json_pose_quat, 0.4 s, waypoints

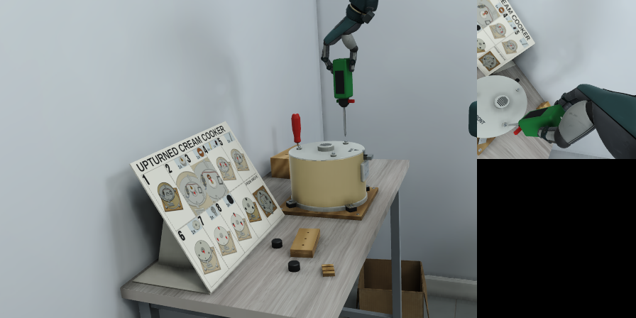R 178 -465 373, -25 -11 -96, 57 -82 -5, 34, tips 24 21 124, 23 72 125, 6 69 125. Base. Camera 1092 635 499, -44 -86 -25, -87 48 -10
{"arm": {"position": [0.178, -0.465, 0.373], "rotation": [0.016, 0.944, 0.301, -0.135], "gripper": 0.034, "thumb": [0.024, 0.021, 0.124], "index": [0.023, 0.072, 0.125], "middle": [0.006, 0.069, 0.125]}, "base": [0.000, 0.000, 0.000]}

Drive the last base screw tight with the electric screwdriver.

{"arm": {"position": [0.179, -0.465, 0.362], "rotation": [0.016, 0.946, 0.295, -0.131], "gripper": 0.019, "thumb": [0.023, 0.065, 0.105], "index": [0.020, 0.048, 0.118], "middle": [0.006, 0.052, 0.117]}}
